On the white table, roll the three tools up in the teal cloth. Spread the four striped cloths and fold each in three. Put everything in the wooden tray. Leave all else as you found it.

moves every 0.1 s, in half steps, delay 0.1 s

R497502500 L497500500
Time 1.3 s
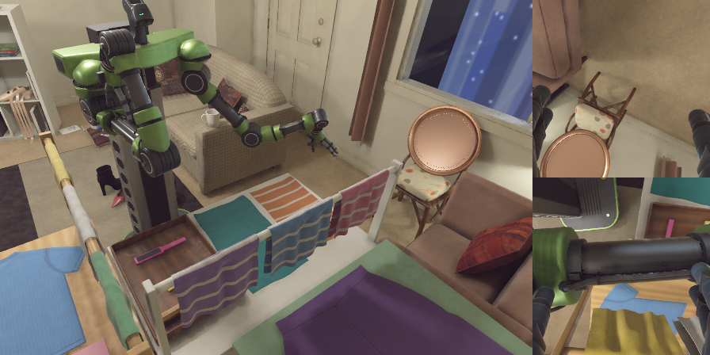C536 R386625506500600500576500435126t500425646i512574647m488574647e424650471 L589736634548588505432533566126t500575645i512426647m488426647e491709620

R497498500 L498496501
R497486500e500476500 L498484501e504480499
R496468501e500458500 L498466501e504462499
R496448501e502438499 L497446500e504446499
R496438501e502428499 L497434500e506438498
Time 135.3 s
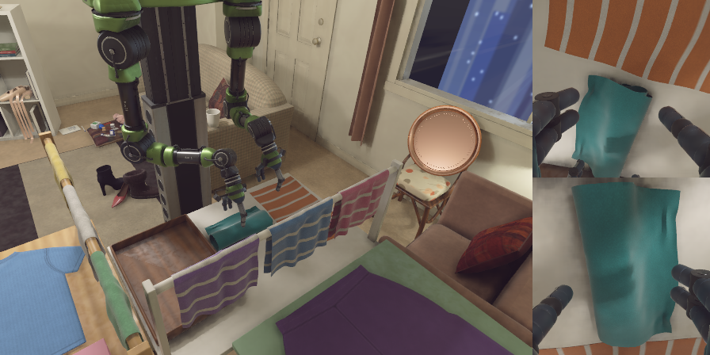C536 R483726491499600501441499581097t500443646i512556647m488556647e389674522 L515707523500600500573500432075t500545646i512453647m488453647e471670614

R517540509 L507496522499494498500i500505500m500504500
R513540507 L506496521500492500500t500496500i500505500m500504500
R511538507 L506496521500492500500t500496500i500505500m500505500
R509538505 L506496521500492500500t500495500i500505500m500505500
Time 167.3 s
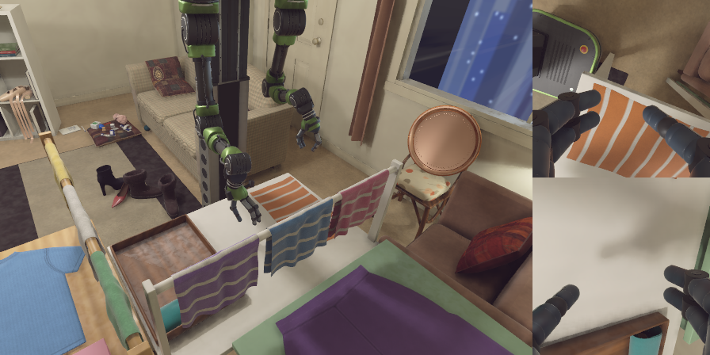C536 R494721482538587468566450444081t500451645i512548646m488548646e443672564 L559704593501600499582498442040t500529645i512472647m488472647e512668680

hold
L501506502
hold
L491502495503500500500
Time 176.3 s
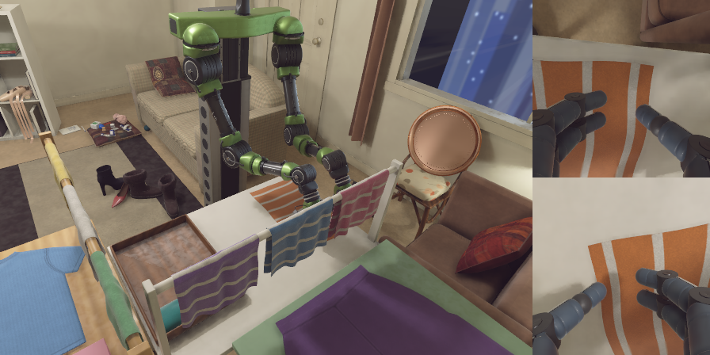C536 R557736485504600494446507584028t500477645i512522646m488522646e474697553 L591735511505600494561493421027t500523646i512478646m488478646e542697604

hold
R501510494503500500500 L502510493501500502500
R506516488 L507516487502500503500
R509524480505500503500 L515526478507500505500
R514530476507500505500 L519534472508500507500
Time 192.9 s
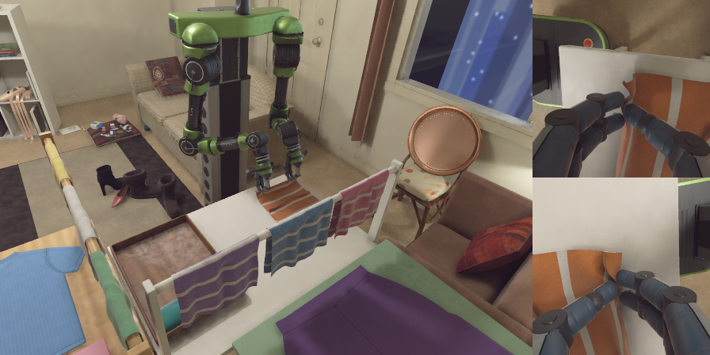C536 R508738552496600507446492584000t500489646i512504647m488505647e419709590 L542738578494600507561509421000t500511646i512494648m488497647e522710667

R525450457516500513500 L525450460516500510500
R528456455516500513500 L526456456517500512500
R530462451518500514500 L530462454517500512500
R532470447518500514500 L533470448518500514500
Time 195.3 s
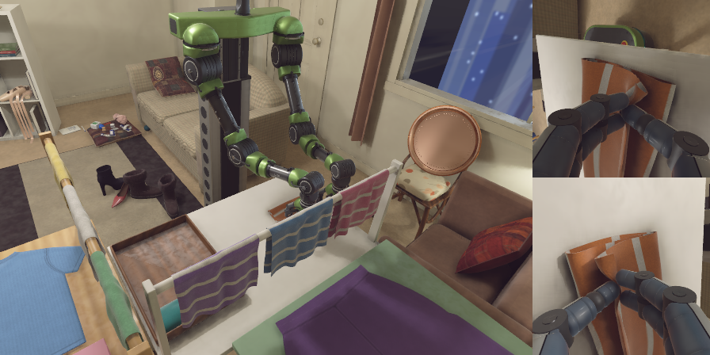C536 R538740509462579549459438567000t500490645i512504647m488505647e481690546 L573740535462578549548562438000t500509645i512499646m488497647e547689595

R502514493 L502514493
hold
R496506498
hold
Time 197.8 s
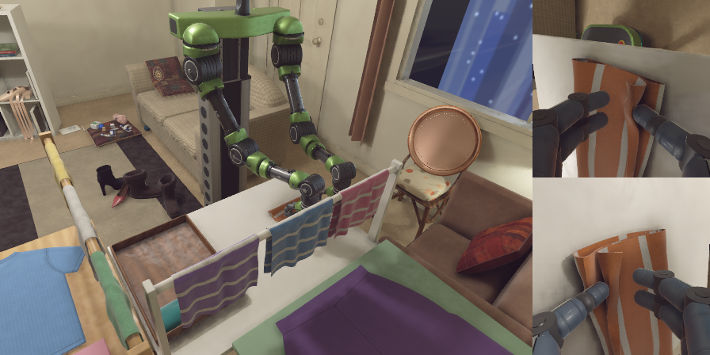C536 R539742508463579548459439568023t500480646i512519646m488519646e482690546 L574742534463579548548561437022t500520645i512481646m488480647e548689595

R504496489483500485500 L506498488482500486500
R507496487476500483500t500499500i500501500m500501500 L509496485476500483500i500499500
R509498485473500478500 L510496484473500478500
R510500484470500478500 L510498484471500477500m500499500
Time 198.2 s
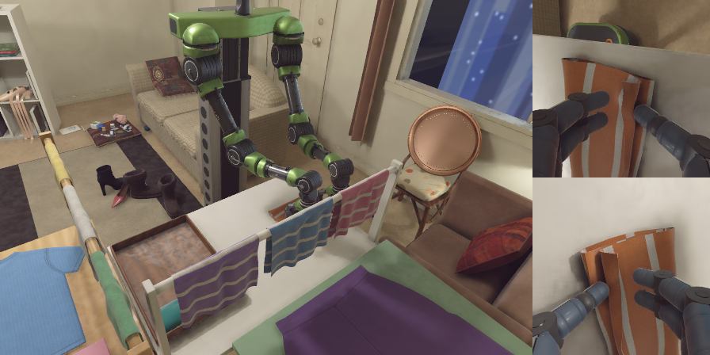C536 R541741506470587539454451574024t500479646i512520646m488520646e478693549 L575741532470587539553550431024t500521645i512480646m488480647e545692599

R508502484471500477500 L509502485471500477500
R508504484470500478500i500501500 L509506485471500477500t500501500
R507508487471500477500 L507508487470500478500
R507510487470500478500t500499500m500501500 L507510487470500478500i500499500m500499500
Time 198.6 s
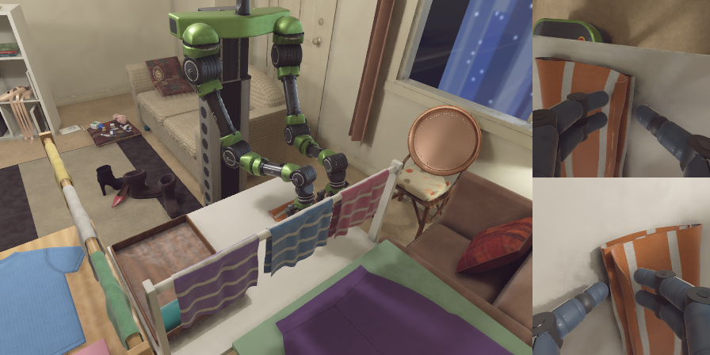C536 R543742503482595524449470580025t500479646i512521647m488520646e473698554 L577742529481595524558531425025t500522645i512480646m488480647e542697605

R508510488471500477500 L507508487470500478500
R509506485471500477500t500498500i500502500m500503500 L509506485471500477500t500502500i500497500m500498500
R510496484473500478500t500498500m500502500 L509496483473500478500i500498500
R509488483474502480500t500497500i500503500m500503500 L509486483474500480500t500503500i500497500m500497500
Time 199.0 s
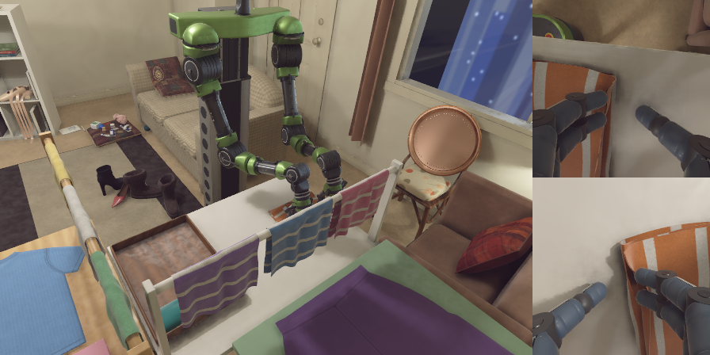C536 R545743501494599509446489584029t500477646i512522647m488522646e467702560 L579743526493599509561511421028t500523645i512478646m488478647e538701612

R503478488483510488500 L504478489484500487500
R495474497493518495500t500498500i500503500m500502500 L496474498495500497500t500503500i500498500m500497500
R483468508504526502500i500502500 L483468511504500502500t500502500
R474468518509528505500t500498500i500502500m500502500 L472466520508500507500i500498500
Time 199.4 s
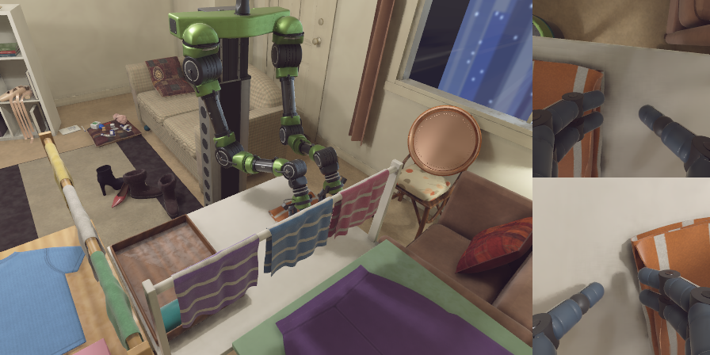C536 R545739499499600503452497588034t500474646i512525647m488525647e466703561 L580739525498600502561503421034t500526646i512475647m488475647e537702614

R469470522511526504500 L466470525509500505500t500501500
R469474522508520504500 L469476525508500507500
R477484516 L477484519
R486492508504506502500
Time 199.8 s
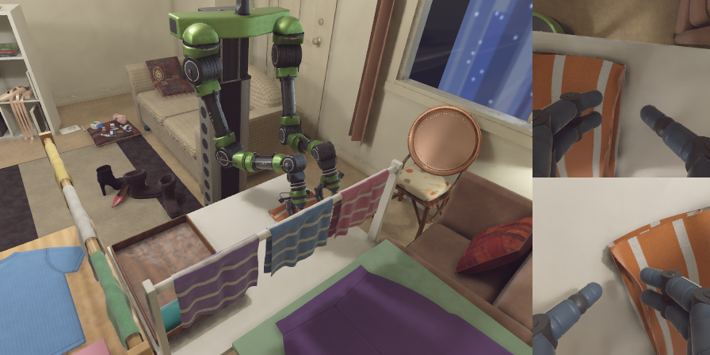C536 R541734503498600507464492593036t500473646i512526647m488526647e465703562 L575734529495600506561508421036t500527646i512474647m488475647e536703615

hold
hold
R497502500500500500500
hold
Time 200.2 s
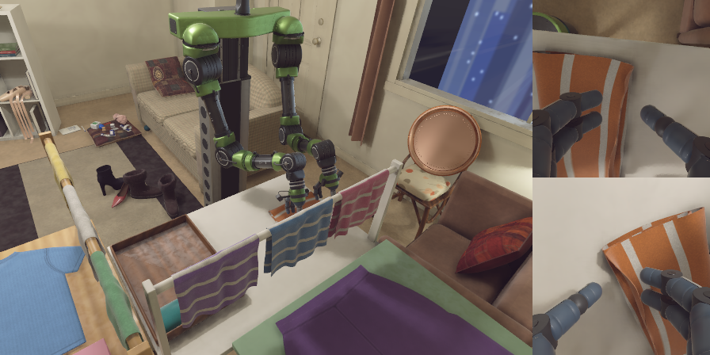C536 R540734503497600508465491593037t500473646i512526647m488526647e466703562 L575734530494600507561509421036t500527646i512474647m488475647e536703615

R497508502 L496506501
R495516504 L494516502
R495528507 L492528506
R495538509 L490540510
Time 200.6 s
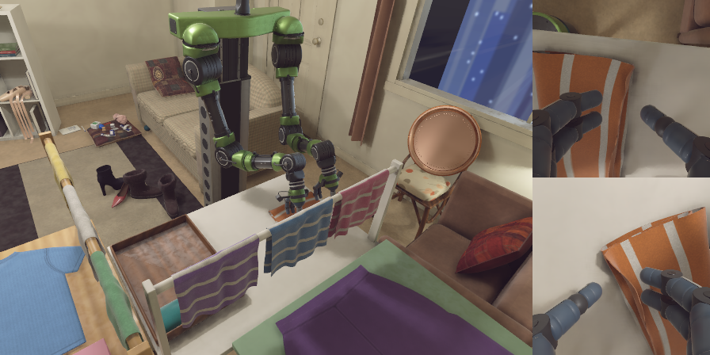C536 R540735504497600508465491593037t500473646i512526647m488526647e465704562 L574736530494600507561509421036t500527646i512474647m488475647e536703616

R495544509 L490544510
R495544509 L491542507
R495538507 L494538505
R495534504 L494532502
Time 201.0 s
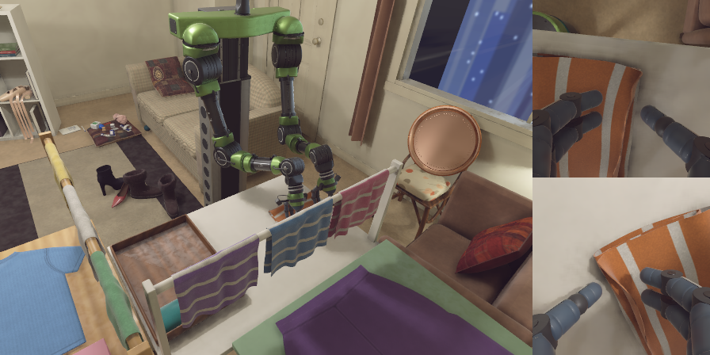C536 R540742505497600508465491593037t500473646i512526647m488526647e463705564 L573742532494600507561509421036t500527646i512474647m488475647e535705618

R497528500 L497528500
R497524500 L497524500
R497518500 L497518500
R497512500 L497512500
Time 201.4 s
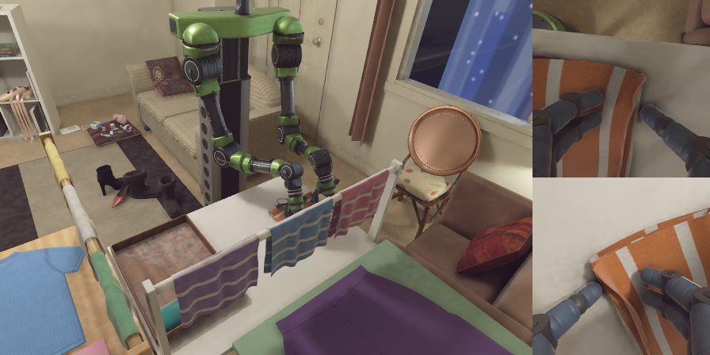C536 R540746505497600508465492593036t500473646i512526647m488526647e462705565 L573746531494600507561509421035t500527645i512474647m488475647e534705619

hold
hold
hold
Rt500505500i500495500m500495500 Lt500496501i500505500m500506500
R496508501
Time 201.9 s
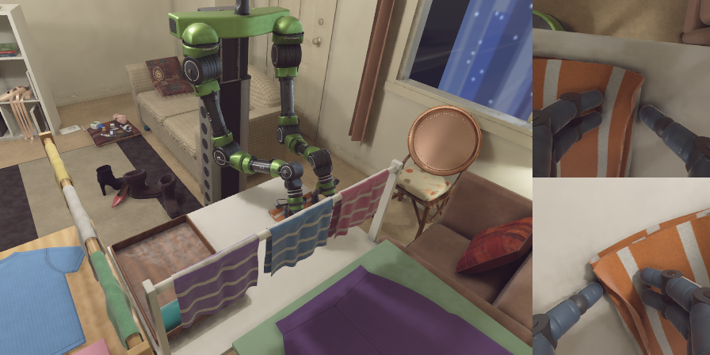C536 R540746505498600507465492593035t500474645i512525647m488525647e462705565 L573746531495600506561508421034t500526645i512475647m488476647e534705619

Rt500505500i500495500m500495500 Lt500496500i500505500m500506500
Rt500505500i500495500m500495500 Lt500494500i500505500m500506500
Rt500505500i500495500m500495500 Li500505500m500506500
Rt500505500i500495500m500495500 Lt500495500i500505500m500506500
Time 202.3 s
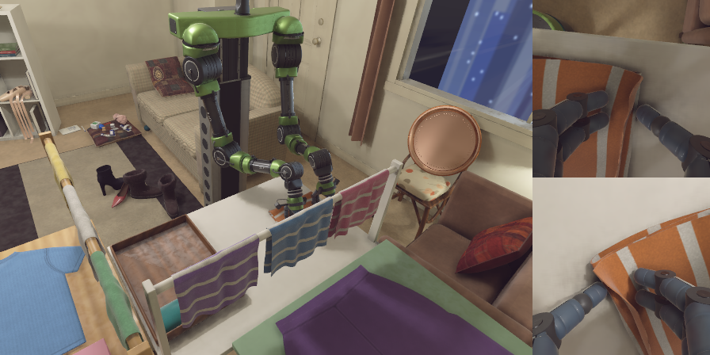C536 R540746505498600507465492593023t500479645i512519647m488519647e462705565 L573746531495600506561508421022t500521646i512481647m488483647e534705619

Rt500505500i500495500m500495500 Lt500495500i500505500m500506500
Rt500504500i500495500m500495500 Lt500495500i500505500m500506500
Rt500504500i500494500m500495500 Lt500495500i500505500m500506499
Rt500504500i500494500m500495500 Lt500495500i500505500m500507499
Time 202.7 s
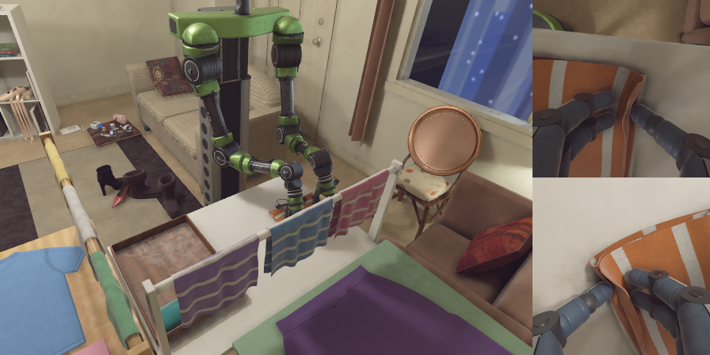C536 R540746505498600508465492593013t500484645i512514647m488513647e462705565 L573746531495600506561508421012t500517646i512486647m488489647e534705619

Rt500504500i500494500m500495500 Lt500495500i500505500m500507499
Rt500505500i500493499m500494500 Lt500494500i500506500
Rt500505500i500493499m500494500 Lt500494500i500506500m500505500
Rt500505500i500494499m500494499 Lt500493499i500507499m500505500
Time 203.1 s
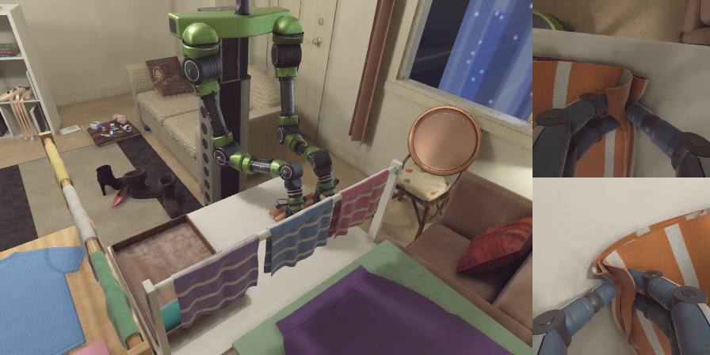C536 R540746506497600508465492593004t500488646i512509647m488509647e462705565 L573746531494600506561508421004t500514647i512490648m488494647e534705619

Rt500505500i500494500m500494500 Lt500498499i500507499m500506500
Rt500506500i500494500m500493500 Li500507499m500502499
Rt500502499i500498499m500497499 Li500506500
Rt500508497i500492497m500492497 Lt500492497i500504498m500505497
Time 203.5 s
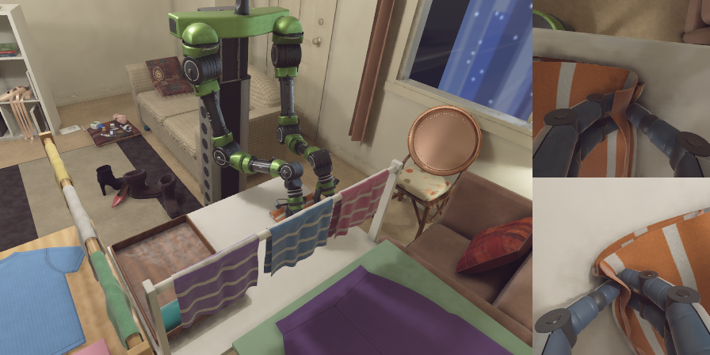C536 R540745506498600508465492593000t500490647i512507648m488507649e463705565 L573746532494600507561509421000t500513646i512496647m488496647e534705619

Rt500514494i500488495m500488495 Lt500487495i500506496m500509496
Rt500517492i500486494m500486493 Lt500484493i500509495m500511495
Rm500487494
Rt500515493 L498508501
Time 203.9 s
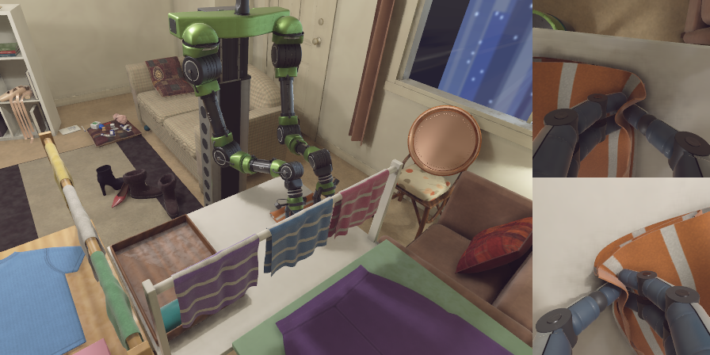C536 R540746505498600508465492593000t500492646i512506647m488505647e463705565 L573746531494600507561509421000t500510645i512496646m488497646e534705619

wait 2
R494504499 L497502502
R494498502 L497498502
R492488503500500500500 L495488504499500498500
R491478505 L494478505
R491472505497500500500 L492472506
